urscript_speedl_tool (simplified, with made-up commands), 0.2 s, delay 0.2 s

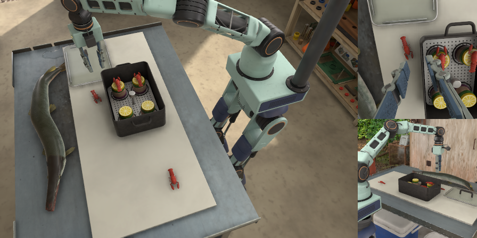R -308 763 818, -2 100 5, 87 -1 49, 34. Base. Camera 957, 1 81 59, 100 -1 0

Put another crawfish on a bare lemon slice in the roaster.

speedl(in_tool([0.016, -0.044, 0.127, 0.00, 0.00, -0.02]), a=5)
rq_move(191)
set_base([0.000, 0.000, 0.00])
